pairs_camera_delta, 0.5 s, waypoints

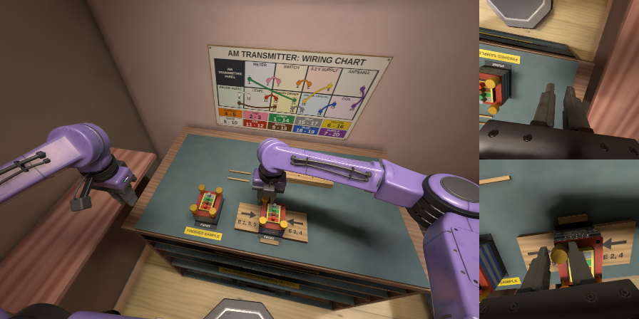R 87 128 635, 0 67 74, 99 11 -10, 30. L -310 110 525, 0 67 74, -98 -14 13, 17. Base. Head 5 48. Camera 665, 0 -67 -74

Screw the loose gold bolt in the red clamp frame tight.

R: position x=+1 y=+0 z=+1 rotation rx=-0.1 ry=-40.6 rz=-45.1 grip=-30 | L: position x=+0 y=+0 z=+0 rotation rx=-0.1 ry=+0.0 rz=-0.1 | base forward=+0 left=+0 turn_left=+0.0
